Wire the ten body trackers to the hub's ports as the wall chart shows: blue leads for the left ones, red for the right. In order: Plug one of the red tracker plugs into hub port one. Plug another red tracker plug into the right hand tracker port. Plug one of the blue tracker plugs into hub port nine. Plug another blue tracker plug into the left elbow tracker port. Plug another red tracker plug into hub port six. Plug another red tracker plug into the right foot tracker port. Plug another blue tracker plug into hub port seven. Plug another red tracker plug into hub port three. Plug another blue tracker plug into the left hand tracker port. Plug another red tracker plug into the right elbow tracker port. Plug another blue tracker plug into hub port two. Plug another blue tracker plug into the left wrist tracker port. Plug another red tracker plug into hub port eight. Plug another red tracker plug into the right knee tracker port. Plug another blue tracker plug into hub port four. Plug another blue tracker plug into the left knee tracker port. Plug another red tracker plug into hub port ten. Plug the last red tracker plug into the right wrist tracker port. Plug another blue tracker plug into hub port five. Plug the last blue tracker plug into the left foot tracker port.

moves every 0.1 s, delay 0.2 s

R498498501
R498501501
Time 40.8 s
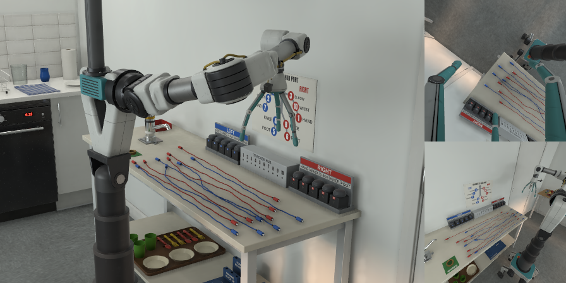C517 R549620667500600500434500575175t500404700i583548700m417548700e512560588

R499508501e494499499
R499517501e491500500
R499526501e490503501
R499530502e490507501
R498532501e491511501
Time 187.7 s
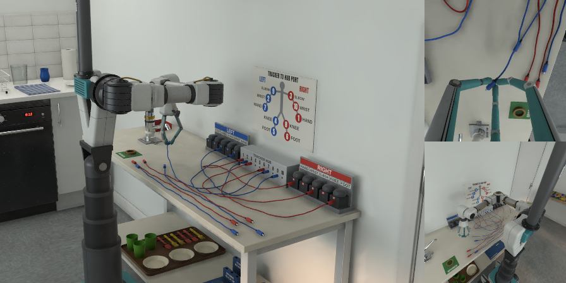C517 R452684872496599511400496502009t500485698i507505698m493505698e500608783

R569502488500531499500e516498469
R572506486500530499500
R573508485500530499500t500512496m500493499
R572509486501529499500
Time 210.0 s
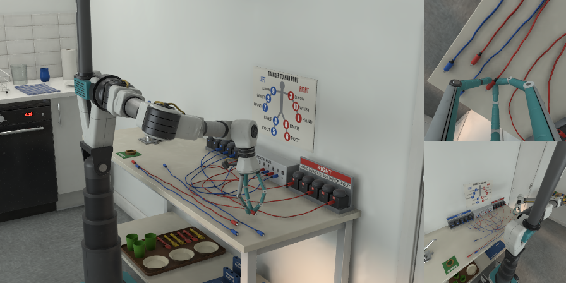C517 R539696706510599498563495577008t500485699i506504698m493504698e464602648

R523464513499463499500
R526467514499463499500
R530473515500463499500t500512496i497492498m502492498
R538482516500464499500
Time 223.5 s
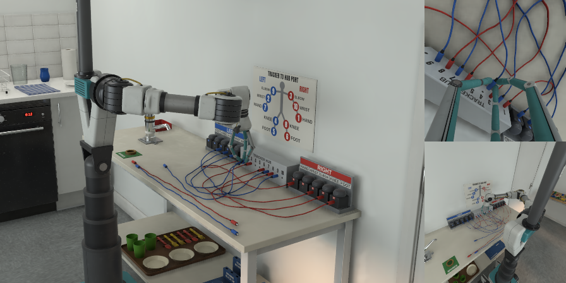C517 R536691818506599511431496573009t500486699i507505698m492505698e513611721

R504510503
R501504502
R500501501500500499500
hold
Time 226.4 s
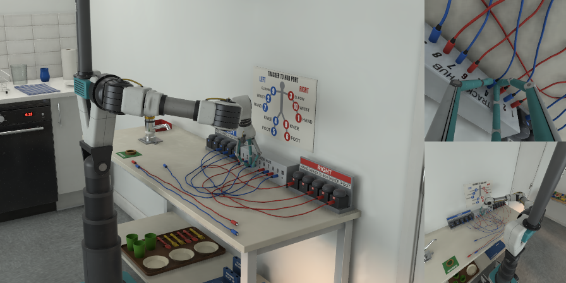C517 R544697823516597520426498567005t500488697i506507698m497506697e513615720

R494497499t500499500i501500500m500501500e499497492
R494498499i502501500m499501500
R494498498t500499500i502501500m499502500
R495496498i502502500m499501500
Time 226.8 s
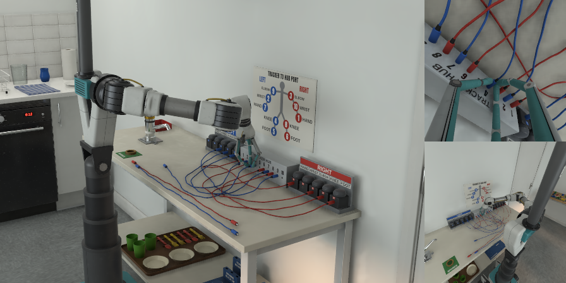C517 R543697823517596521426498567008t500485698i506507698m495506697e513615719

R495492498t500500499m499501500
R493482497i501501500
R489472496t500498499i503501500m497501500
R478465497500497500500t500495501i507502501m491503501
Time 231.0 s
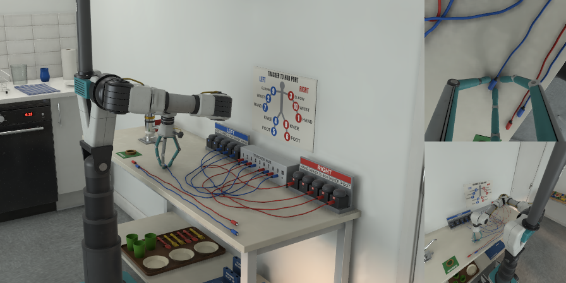C517 R448706845492599506408495461023t500482699i515509699m485509699e507619767

R498506500500500500500t500503501m504498500
Rt500498501i498497501m500499500
Ri497497501m499500500
hold
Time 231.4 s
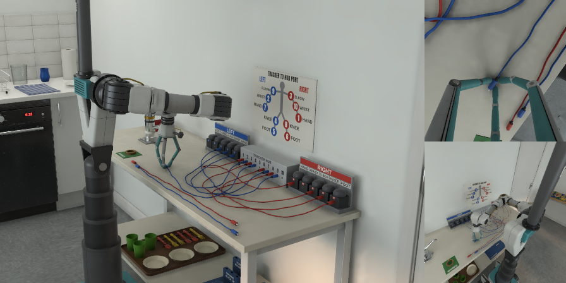C517 R448706845493600506408496461016t500485699i512508699m488508700e507619768

Ri497497501
Rt500504499i497497499m507496498
R498504500t500509497i492494496m513492495
R498502500t500513496i487491494m518490493
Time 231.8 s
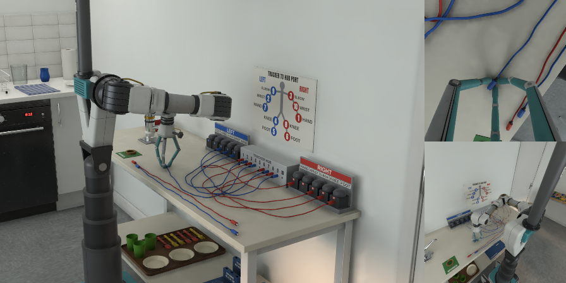C517 R448706845493600507408496461015t500484699i508506699m487508700e507619768

R497498499i488490494m512492494
R498493499m508491496
R501486501500503500500i489490495m506491497
R505478505500508500500t500509497i495492497m501494499
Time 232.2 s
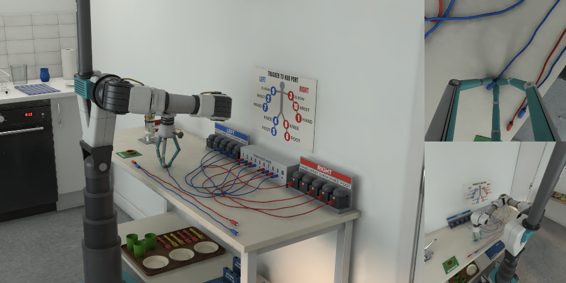C517 R448706845492600506408495461007t500485698i506505698m495505697e507619768

R512469509500516500500i496492497
R517461514501524500500t500510497
R522456517501530500500i497491497m502494498
R526454520501534500500
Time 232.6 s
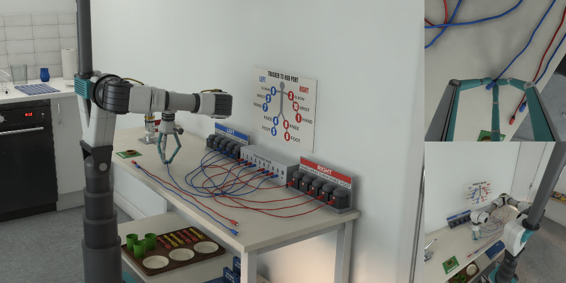C517 R449700846493600507405495468008t500485698i506505698m494505698e507617767

R528458525501535500500
R531464530501535499500t500511497m501493499
R535478539501534499500
R540490547501533499500e491493523
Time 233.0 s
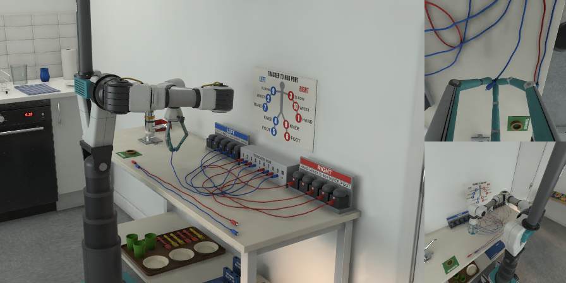C517 R459685854496599511400495508008t500485698i507505698m494505698e508609768

R544501554501532499500t500512496i497491498m500493499
R545507557501531499500
R545510556501530498500
R543513553501528498500t500513496i495490497m501492498
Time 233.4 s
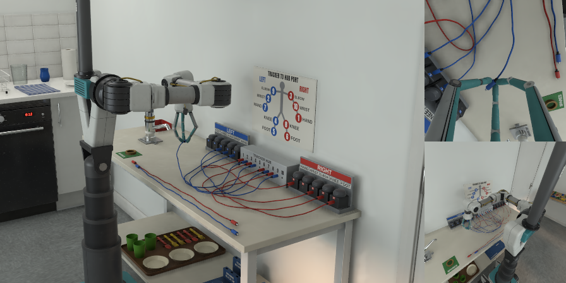C517 R473682869501599512410496544008t500485699i507504698m493504698e504608776

R537517545501523498500t500514495i494489495m503491497
R530522535501516499500t500515495i493487495m504490497
R523526524501509499500t500514496
R518528515e490513510
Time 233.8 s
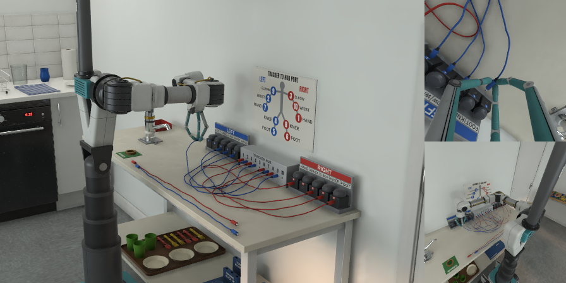C517 R487687886505599511427496568008t500485699i506504698m494504698e497611788

R512524509t500509497i498492498m499494499
R508518505501501499500
R503511503t500511496
Rt500514495
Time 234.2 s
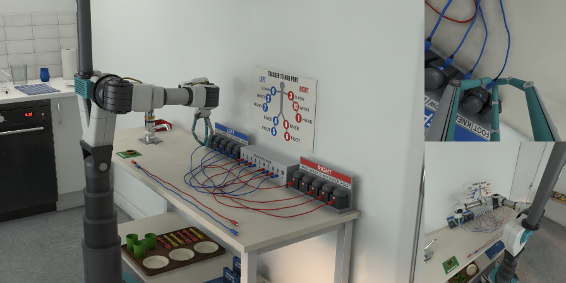C517 R493695891506599511431496572008t500484699i506504698m493503698e494615791

hold
Rt500512496
Rt500511497
hold
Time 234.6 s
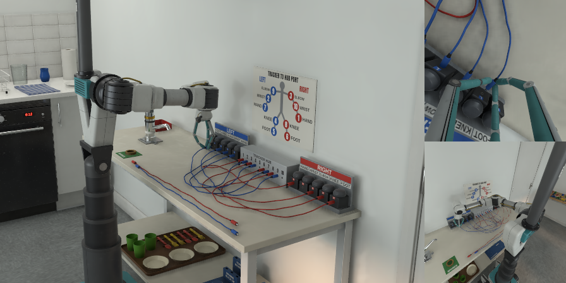C517 R494697891506599511431496572008t500484698i506504698m493504698e494615791

R500499501t501518494i490487494m508489496
R503499503499500501500t501526489i482481488m517483490
R505498505i481481488
R505498505t501527489
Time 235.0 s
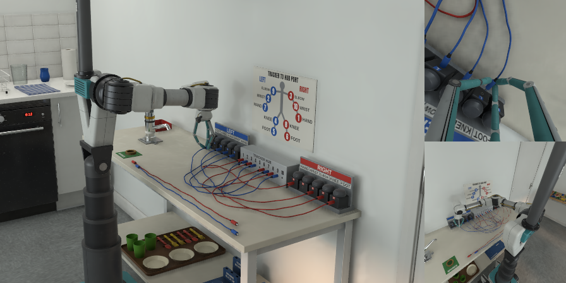C517 R494697891507599511431496572007t500484699i506504698m494503698e494615792

R504499504i483481489m515483491
R503499503
R503499503501499498500
R503499503503498496500
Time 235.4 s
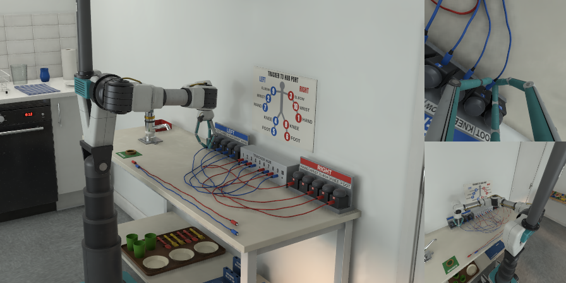C517 R496697893506599511431496572006t500485698i505504697m494503697e492615793

R503498502504497494500
R503498502505497493500t501529488i481479488m516482490
R504498503505497493500t501532486i477476485m519480488
R506498503505496493500t501535484i474474482m523478486
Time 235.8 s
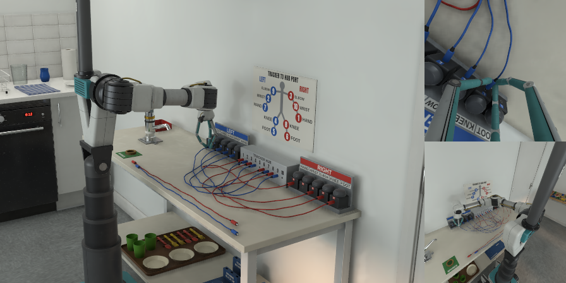C517 R497697894509599513429497571006t500485698i505504697m494503697e494616792

R506498504504496494500t501536483i472473480m524477484
R508498505504497494500t501533485
R508498506503498495500
Rm522477485
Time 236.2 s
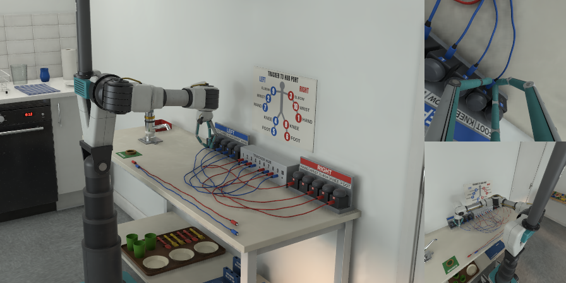C517 R497697894515597518426498568005t500486697i505504697m495503697e495616790

hold
R506497504i473472481m521477486
hold
hold
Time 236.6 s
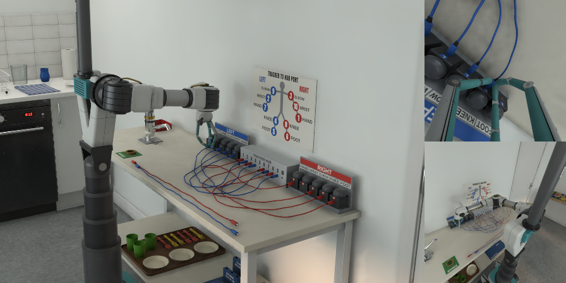C517 R498697895517597520426499567005t500485698i505504697m496503697e495616790

R502497502
R499497499t501525490i479478487m516485491
R497497498t500509497i493492496m505494497
R496497498t500499500i501500500m500501500
R495497498t500499500i502500500m500500499
R495497497t500498500i502500500m499500499
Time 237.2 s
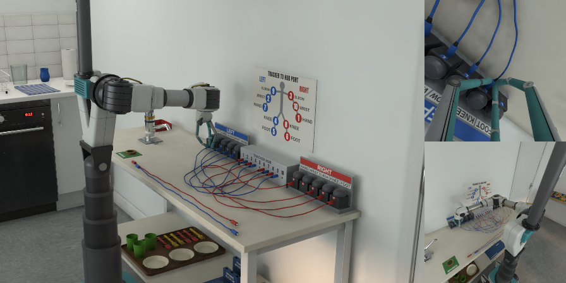C517 R498697894517596520426499567006t500485698i505504697m494503698e496616789

R495496497i502500500
R495493498
R493483497t500501500e503489498
R489474495500499500500t500498500i507504501m494504501
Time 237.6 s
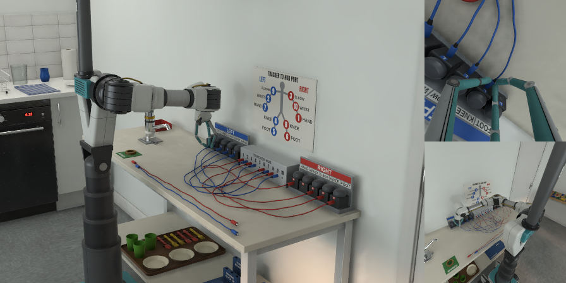C517 R497696894518596521426499567010t500482698i507505697m493504697e497616788

R480467490500495500500t500497501i509505501m491506502
R469466485499490501500t500498501i508504501m491506502
R454473479498481502500t500499501i505502501
R441482475497472503500m497501501
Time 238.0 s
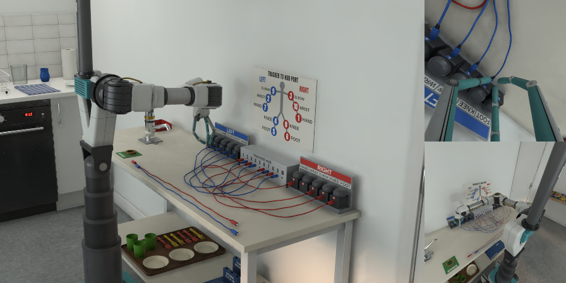C517 R493689892517596521424499565022t500480698i515509698m486508698e499610785

R431491472496466504500e507493489
R426496471495462504500m499500500
R424498470494461503500
R423499470494460502500
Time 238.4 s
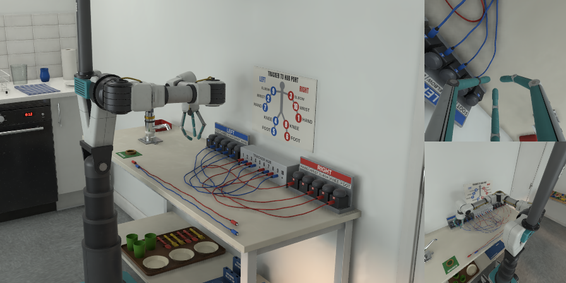C517 R474683883508597522408498539028t500480699i518510699m482510700e502607781

R423499471494460502500
R423499471494460501500
R423499471493460501500e487495521
R423500472493461500500
